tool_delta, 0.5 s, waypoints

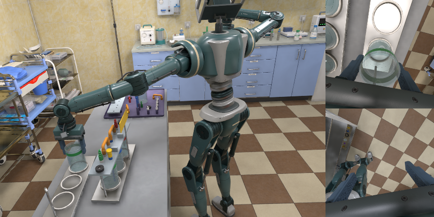R 416 392 1695, 0 100 0, 78 0 62, 110. L -414 617 833, -1 100 1, -100 -1 1, 72. Base. Camera 731, -3 46 89, 100 5 0

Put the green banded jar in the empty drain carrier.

R500500500 L500500500500500500516 B500500500
